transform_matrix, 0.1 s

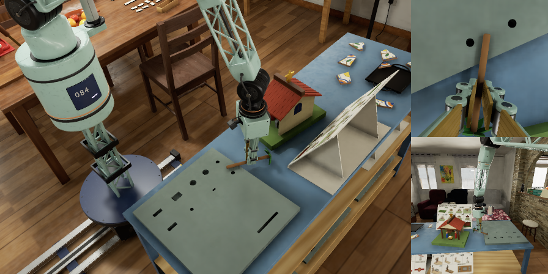R 781 267 49, -3 -4 -100, -84 54 0, 11. Camera 1349 -369 1064, -55 43 -72, 70 71 -11
matrix: -0.537 -0.843 -0.028 0.781 -0.842 0.538 -0.039 0.267 0.048 0.003 -0.999 0.049; gripper: 0.011

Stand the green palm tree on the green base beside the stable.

matrix: -0.537 -0.843 -0.029 0.781 -0.842 0.538 -0.039 0.267 0.048 0.004 -0.999 0.050; gripper: 0.000
